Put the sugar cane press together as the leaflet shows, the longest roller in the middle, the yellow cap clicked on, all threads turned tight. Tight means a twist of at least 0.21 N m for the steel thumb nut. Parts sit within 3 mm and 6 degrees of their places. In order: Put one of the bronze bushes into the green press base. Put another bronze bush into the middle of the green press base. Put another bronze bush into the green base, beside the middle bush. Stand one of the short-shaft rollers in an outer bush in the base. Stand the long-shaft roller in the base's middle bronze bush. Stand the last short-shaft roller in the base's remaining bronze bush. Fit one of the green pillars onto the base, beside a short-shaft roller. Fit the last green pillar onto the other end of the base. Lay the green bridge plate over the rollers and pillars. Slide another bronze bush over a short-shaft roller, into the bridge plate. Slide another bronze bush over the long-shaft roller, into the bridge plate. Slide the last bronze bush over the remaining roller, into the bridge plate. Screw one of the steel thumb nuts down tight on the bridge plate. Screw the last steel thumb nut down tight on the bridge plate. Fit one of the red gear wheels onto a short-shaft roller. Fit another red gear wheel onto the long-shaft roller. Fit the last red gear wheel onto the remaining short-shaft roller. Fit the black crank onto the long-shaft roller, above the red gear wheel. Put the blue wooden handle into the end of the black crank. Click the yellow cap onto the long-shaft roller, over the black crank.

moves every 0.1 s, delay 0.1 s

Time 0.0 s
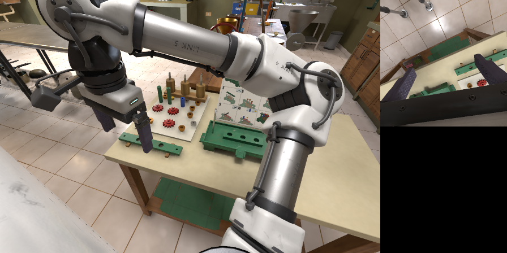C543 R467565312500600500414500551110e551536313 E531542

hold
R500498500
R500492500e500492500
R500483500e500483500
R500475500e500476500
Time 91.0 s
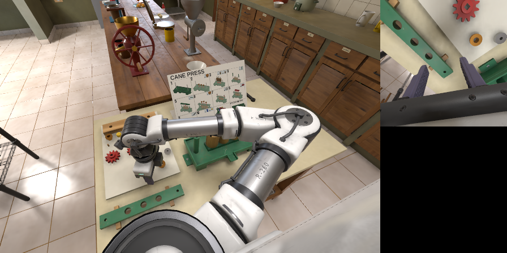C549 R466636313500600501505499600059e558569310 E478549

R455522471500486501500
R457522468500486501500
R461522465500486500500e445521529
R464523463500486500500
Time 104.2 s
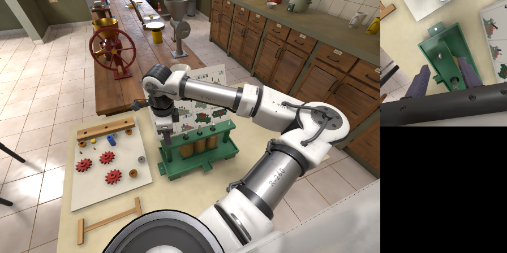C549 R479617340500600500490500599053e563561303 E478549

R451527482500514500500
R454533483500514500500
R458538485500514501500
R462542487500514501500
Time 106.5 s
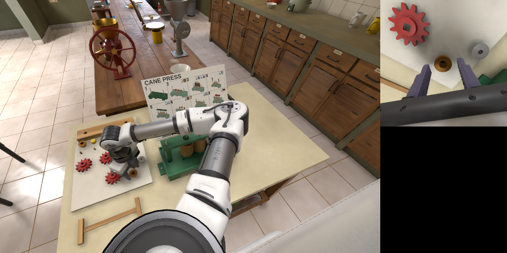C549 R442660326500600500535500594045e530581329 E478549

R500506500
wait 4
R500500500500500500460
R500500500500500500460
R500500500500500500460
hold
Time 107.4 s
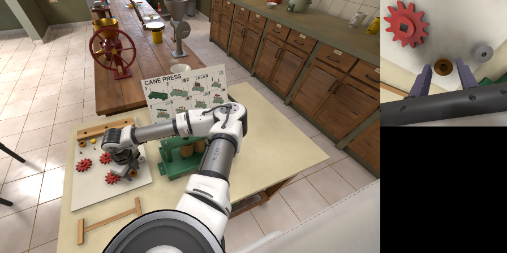C549 R441662326500600500535500594045e529583329 E478549

hold
R500500500500500500465
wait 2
R500494500
R500483500500502500500
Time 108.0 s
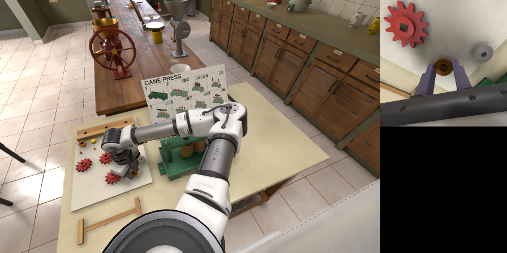C549 R441662326500600500535500594031e529583329 E478549

R501468500500505500500
R504456501500508500500e510482497
R510449503500510500500
R516448506500510500500
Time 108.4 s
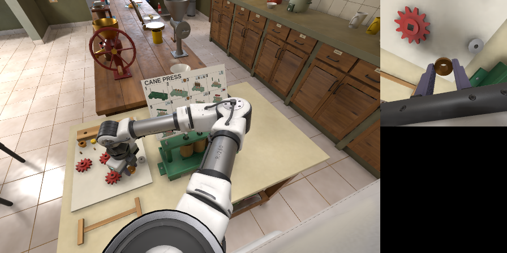C549 R442651326500600500541500591031e531578328 E478549

R523450508500510500500
R530454511500511500500
R536460513499511500500
R541465515499511500500
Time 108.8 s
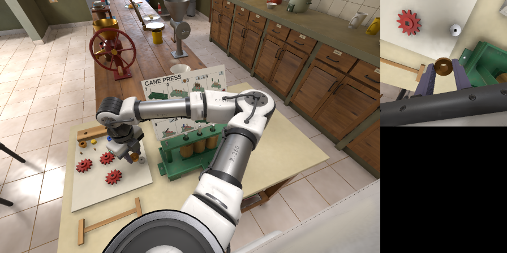C549 R451631330500600501554500584031e541568323 E478549

R543468516500511499500
R544469517500511499500
R545470517500511500500e530491469
R545471517500511500500e527494470
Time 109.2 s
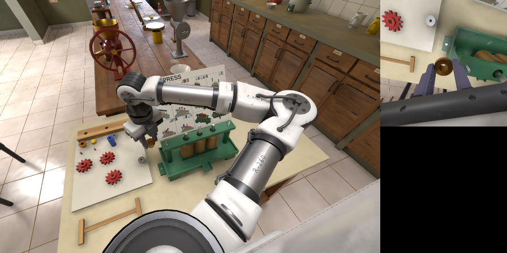C549 R468617336500600500567500574031e555561312 E478549

R546472517500511500500
R547474518500511499500
R549480518500511499500
R550486519500511500500
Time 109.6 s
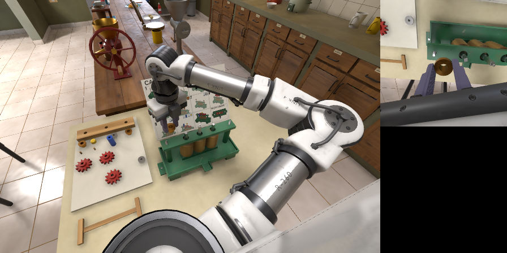C549 R487604343499600500578500563031e565557299 E478549

R552494520500511500500
R552502520500511500500
R550511520500510499500
R547518518500510499500
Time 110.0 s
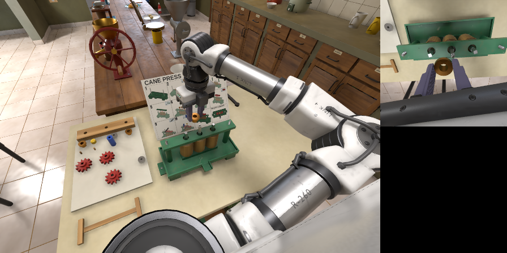C549 R508601351499600500587501550031e572558289 E478549

R537522514500509500500
R523522509501507500500
R510517505
R502509501500501499500
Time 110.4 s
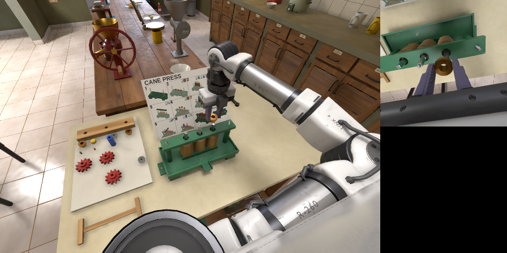C549 R523610357499600500592501539031e575562284 E478549

R500502500
hold
hold
R500501500
R500503500
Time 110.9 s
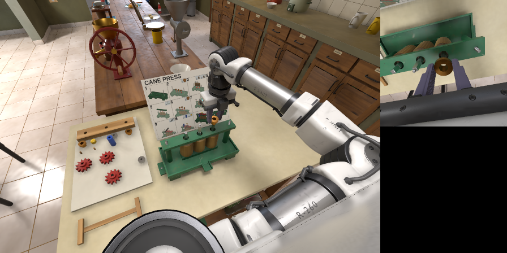C549 R524612357500600500592500538031e576563284 E478549

R500505500
R500505500
R500505500
R500506500
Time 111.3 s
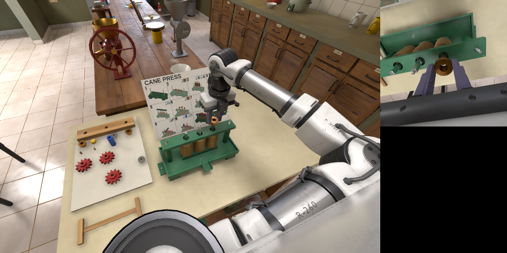C549 R524614357500600500592500538031e576564284 E478549

R500506500
R500506500
R500506500
R500506500
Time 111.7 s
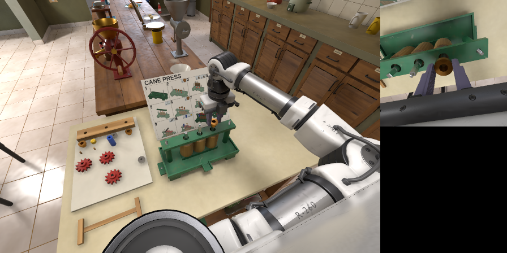C549 R524616357500600500592500538031e576565284 E478549

R500506500
R500506500
R500506500
R500505500
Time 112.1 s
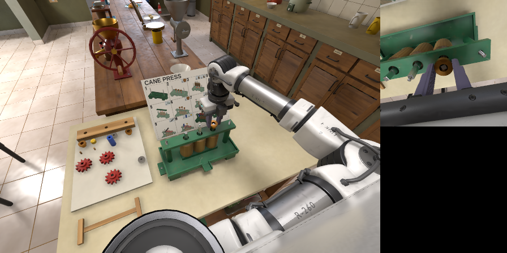C549 R524619357500600500592500538031e576566284 E478549

R500505500
R500505500
R500505500
R500506500
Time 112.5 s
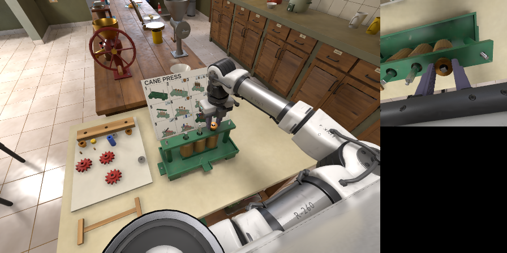C549 R524621357500600500592500538030e576567284 E478549

R500506500
R500506500
R500506500
R500506500
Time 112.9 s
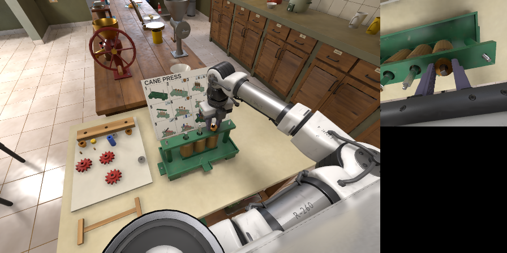C549 R524623357500600500592500538030e576568284 E478549

hold
hold
R500500500500500500515
hold
hold
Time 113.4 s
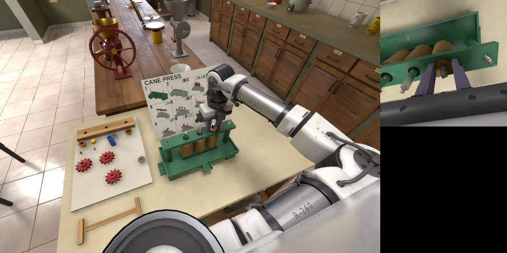C549 R524625357500600500592500538030e576569284 E478549

hold
hold
hold
hold
R500492500
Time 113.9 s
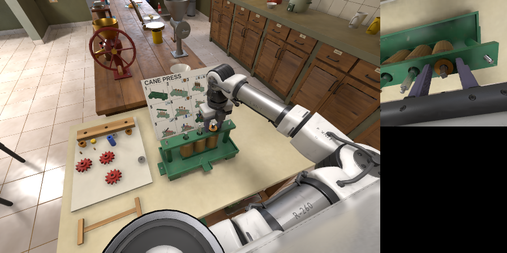C549 R524625357500600500592500538045e576569284 E478549

R500480500
R496466501
R489456502e494481508
R475456506
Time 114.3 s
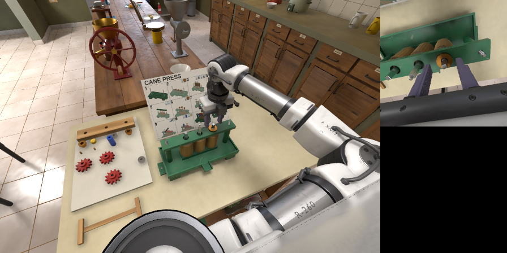C549 R523615357500600500592500538045e576565284 E478549

R460465510
R449478513
R445487515
R443496515
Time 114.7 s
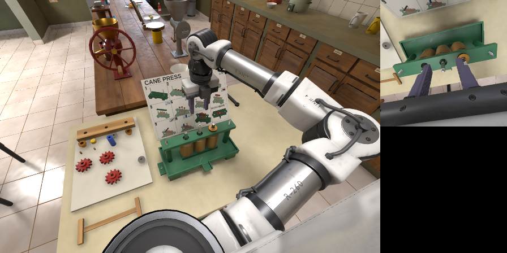C549 R507602361500600500592500538045e569557294 E478549

R443503515
R444510514
R446516514
R447521514501500501500
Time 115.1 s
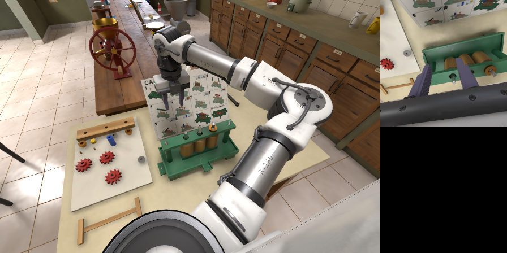C549 R484604368501600499592500538045e555555310 E478549

R448526514
R450528513
R450529513
R450529513
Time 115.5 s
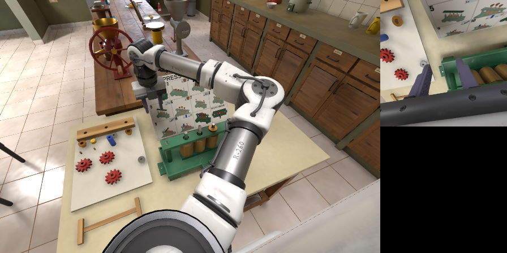C549 R463615373500600500592500538045e540559322 E478549

R451530513500501501500e459519521
R451530514e456519519
R451531513e455519516
R453533512e455520513
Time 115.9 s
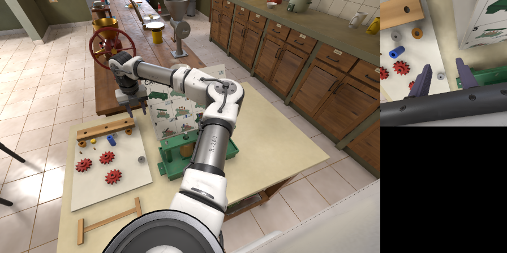C549 R443627379500600499593500538045e522566331 E478549

R457538511
R464543510
R472547509
R482544506
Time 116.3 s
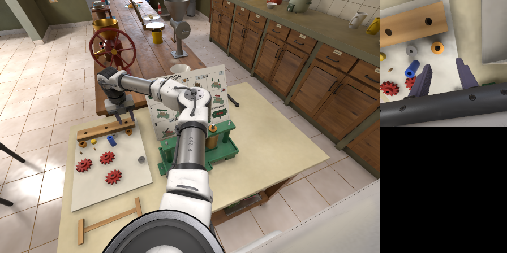C549 R426644383500600499593500538045e504575336 E478549

R492536503
R497522501
R500509501
hold
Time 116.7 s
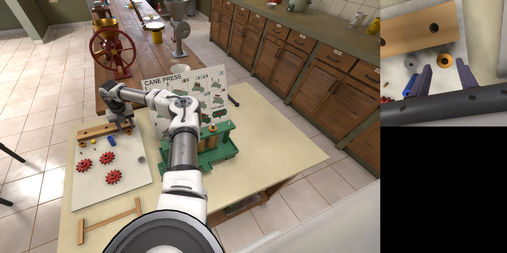C549 R422656384500600500593500538045e498582336 E478549

hold
R501501500
R501506500
R502513500
R501515500
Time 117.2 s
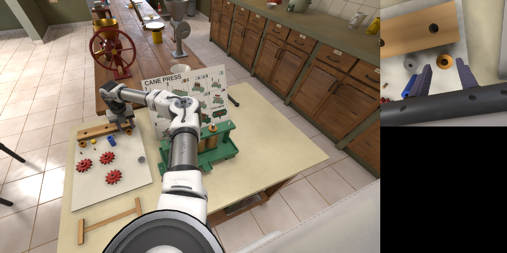C549 R423657384500600500593500538045e498583336 E478549

R501512500
R500507500
hold
hold
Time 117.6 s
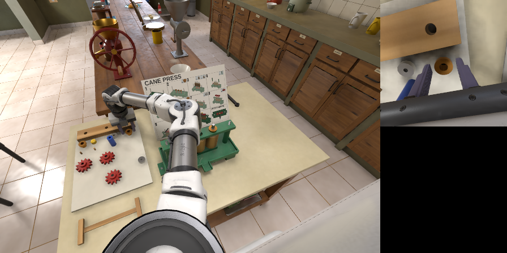C549 R423662384500600500593500538045e498586336 E478549

hold
R500499500500500500460
R500499500500500500460
R500500500500500500460
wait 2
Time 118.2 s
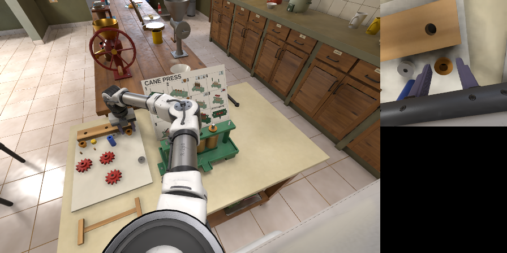C549 R423662384500600500593500538045e498586336 E478549

R500500500500500500465
hold
hold
R501493500
R503482499
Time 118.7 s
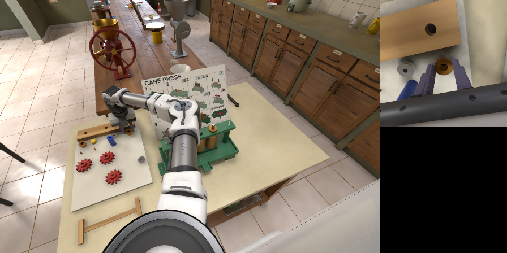C549 R423662384500600500593500538032e498586336 E478549

R510468497
R520458492
R529453489
R533453487
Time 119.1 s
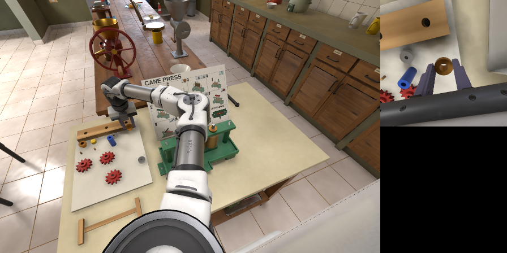C549 R429649382500600501593500538032e504579336 E478549

R536455486
R538457486
R541459485
R543461484
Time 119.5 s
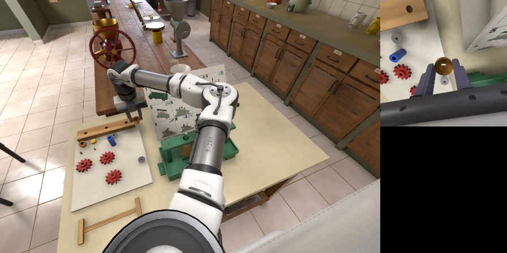C549 R443630376499600501593500538032e520569332 E478549

R546465483
R548469482
R550474481499500499500
R552478481e542492471
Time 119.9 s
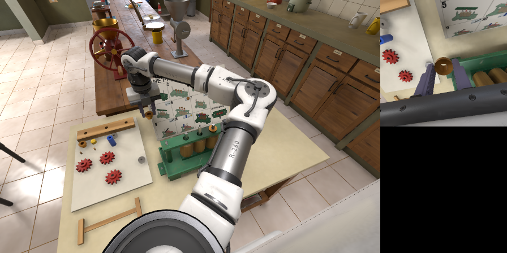C549 R462616369499600501593500537032e538561324 E478549

R553481480
R554483480
R554483480
R555485480
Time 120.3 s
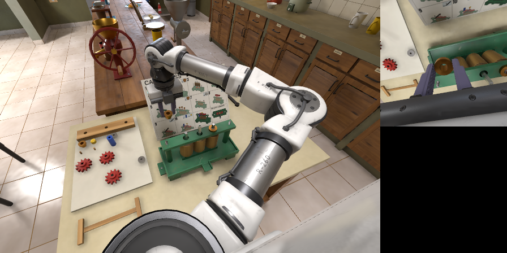C549 R483608361500600500593500538032e555558311 E478549

R554487480
R553491481
R544499484
R530509489
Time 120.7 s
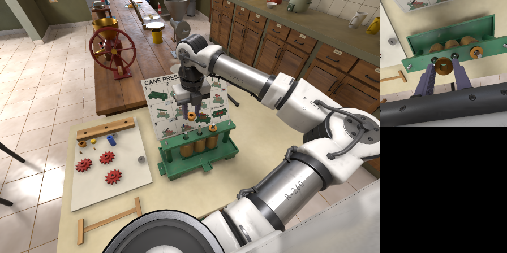C549 R505603353499600500593500537032e569557294 E478549

R515512495
hold
R501502500
hold
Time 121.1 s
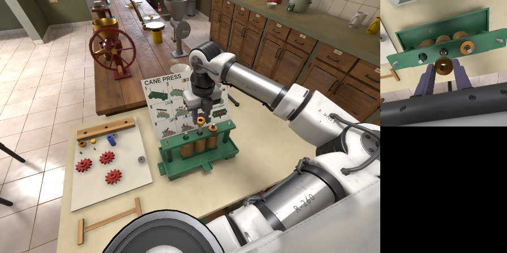C549 R511607351500600500593500538032e573559287 E478549

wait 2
R500502501
R500504501
R500505500
R500505500
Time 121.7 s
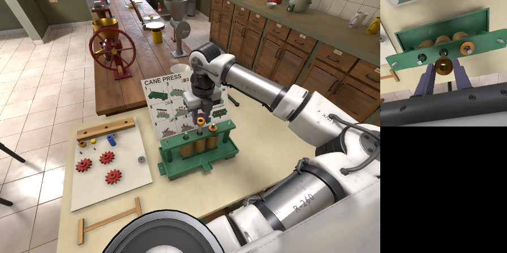C549 R511608351500600500593500538032e573560287 E478549

R500506500
R500506500
R500506500
R500506500
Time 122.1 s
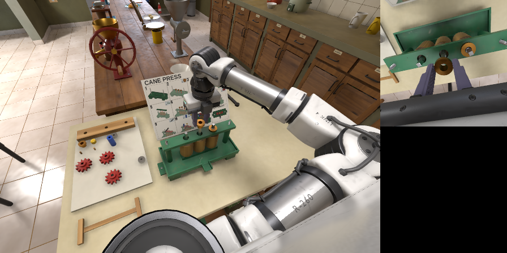C549 R511610351500600500593500538032e574561287 E478549

R500506500
R500506500
R500506500
R500506500
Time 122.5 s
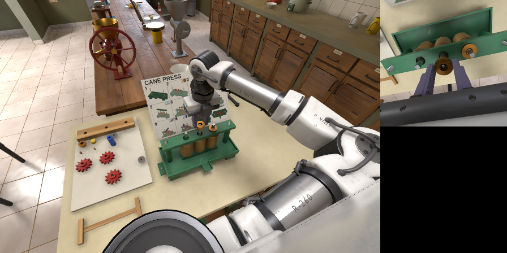C549 R511613351500600500593500538032e574562287 E478549

R500506500
R500506500
R500506500
R500505500
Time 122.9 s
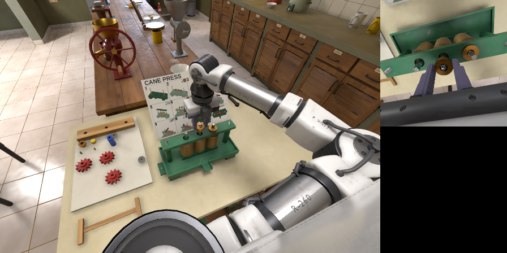C549 R511616351500600500593500538032e574563287 E478549

R500505500
R500506500
R500506500
R500506500
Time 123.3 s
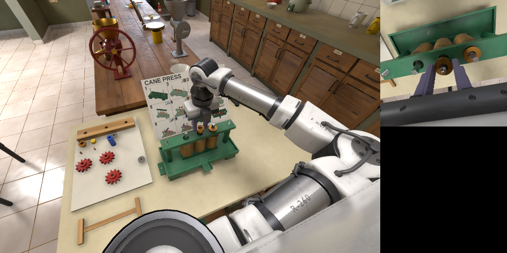C549 R511618351500600500593500538032e574564287 E478549

R500506500
R500506500
R501505500
R501505500
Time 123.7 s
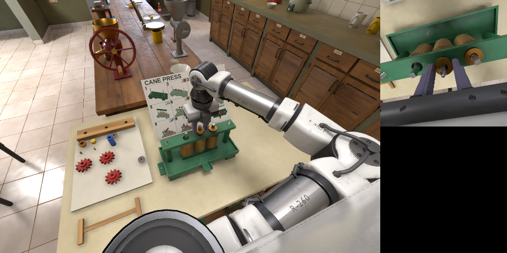C549 R511620351500600500593500538032e574565287 E478549

R501505500
R500506500
R500506500
R500506500
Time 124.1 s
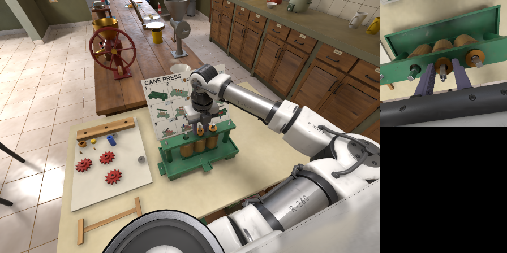C549 R511623351499600500593501538032e574567287 E478549

R500505500
R500505500
hold
hold
R500500500
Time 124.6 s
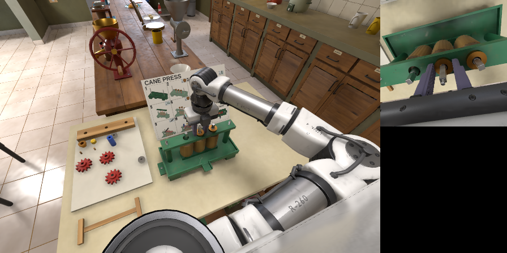C549 R511624352499600500593501538032e574568287 E478549

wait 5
R501500499500500500513
hold
hold
R500500500
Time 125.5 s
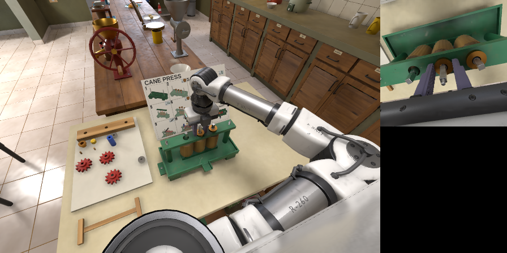C549 R511624351499600500593501538032e575568287 E478549

hold
hold
R500495500
R500483500
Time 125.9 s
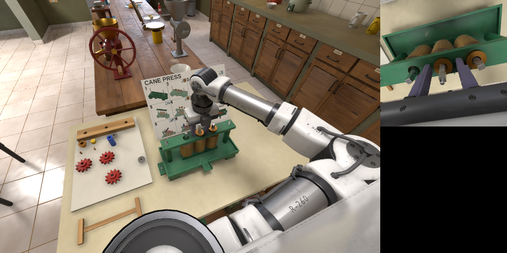C549 R511624351500600500593500538045e575567287 E478549

R497470500
R491460501500501500500
R478462502500503500500
R460476503500505500500
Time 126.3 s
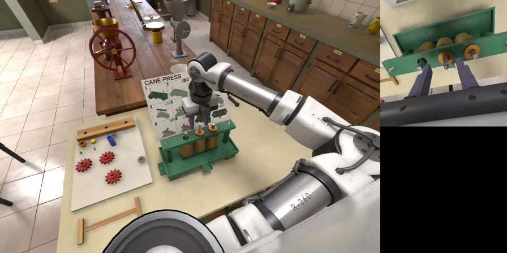C549 R509611352500600500593500537045e573562288 E478549

R447490505500506500500
R441497505500507500500
R441499505500507500500
R441501505500507500500
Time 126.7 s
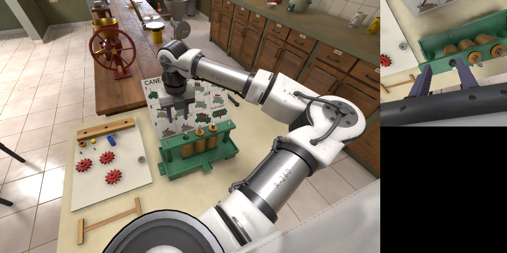C549 R487607353500600500596500528045e564555301 E478549

R442504506500507500500e461498537
R442508506500508500500
R443512505500508501500
R444515505501507501500
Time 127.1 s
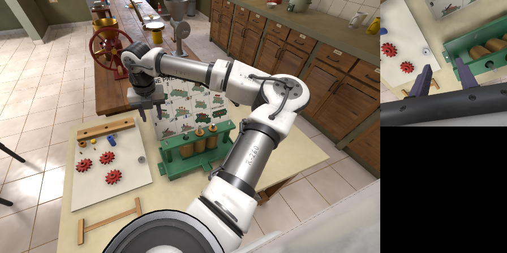C549 R464609356501600500598500518045e547554316 E478549

R445519505501507501500
R446523505500507500500
R448526505500507500500
R448526505501507501500
